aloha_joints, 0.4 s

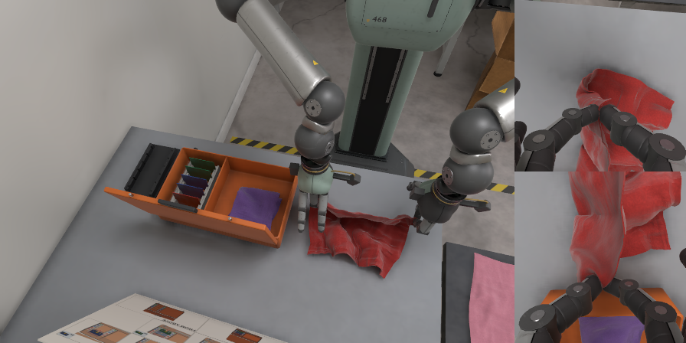R joints 112 21 -120 86 -66 25 153, 586 -119 128, -3 7 -100, 100 3 -3, 0, tips 0 -7 146, 23 77 145, 0 8 148, -23 89 140. L joints 114 17 -126 83 -63 33 -24, 585 118 128, -9 -7 -99, 100 1 -9, 0, tips 0 8 145, 23 -78 145, 0 -7 147, -23 -78 145. Torso joints 670. Base. Camera 1020 -73 896, -51 -23 -83, -29 95 -9
[1.991, 0.301, -2.201, 1.448, -1.092, 0.568, -0.425, 0.00, 0.000, 0.008, 0.145, 0.023, -0.078, 0.145, 0.000, -0.007, 0.147, -0.023, -0.078, 0.145, 1.951, 0.365, -2.095, 1.505, -1.151, 0.431, 2.676, 0.00, 0.000, -0.007, 0.146, 0.023, 0.077, 0.145, 0.000, 0.008, 0.148, -0.023, 0.089, 0.140, 0.670, 0.000, 0.000, 0.000]

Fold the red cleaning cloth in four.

[1.911, 0.217, -2.225, 1.239, -1.093, 0.602, -0.523, 0.00, 0.000, -0.003, 0.140, 0.023, -0.078, 0.145, 0.000, 0.011, 0.138, -0.023, -0.078, 0.145, 1.882, 0.291, -2.121, 1.304, -1.148, 0.461, 2.567, 0.00, 0.000, 0.007, 0.140, 0.023, 0.077, 0.145, 0.000, -0.013, 0.138, -0.023, 0.089, 0.140, 0.670, 0.000, 0.000, 0.000]
